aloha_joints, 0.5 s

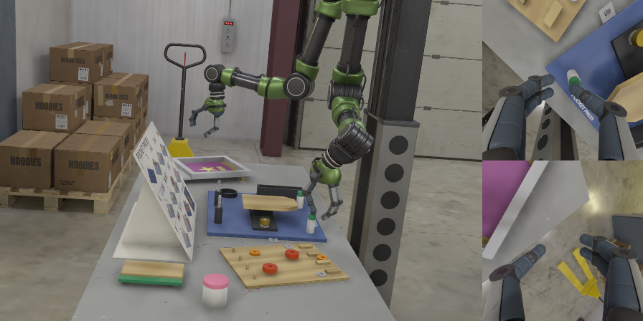R joints 24 7 91 0 -107 0, 521 -416 139, 46 -20 -86, 79 -35 51, 52, tips 0 -35 145, 12 34 146, -12 34 147. L joints 84 -27 111 35 -106 59, 162 366 80, 2 -1 -100, 76 -65 3, 23, tips 0 19 143, 12 -21 146, -12 -21 146. Torso joints 835. Base. Camera 492 1853 587, -6 -97 -24, -100 4 8
[1.460, -0.474, 1.931, 0.613, -1.855, 1.032, 0.18, 0.000, 0.019, 0.143, 0.012, -0.021, 0.146, -0.012, -0.021, 0.146, 0.410, 0.126, 1.582, -0.001, -1.874, 0.007, 0.41, 0.000, -0.035, 0.145, 0.012, 0.034, 0.146, -0.012, 0.034, 0.147, 0.835, 0.000, 0.000, 0.000]

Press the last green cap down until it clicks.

[1.425, -0.479, 1.948, 0.604, -1.835, 1.069, 0.44, 0.000, 0.043, 0.147, 0.012, -0.030, 0.146, -0.012, -0.030, 0.146, 0.410, 0.128, 1.582, -0.001, -1.879, 0.007, 0.42, 0.000, -0.035, 0.145, 0.012, 0.034, 0.146, -0.012, 0.035, 0.147, 0.834, 0.000, 0.000, 0.001]
